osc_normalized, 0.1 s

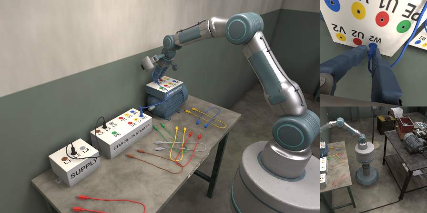R 762 122 226, 40 13 -91, -30 96 0, 18. Base. Camera -196 765 731, 70 -50 -52, -56 -83 4

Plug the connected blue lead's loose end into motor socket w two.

[0.002, -0.001, 0.001, -0.002, 0.004, 0.000, 0.99, 0.000, 0.000, 0.000]
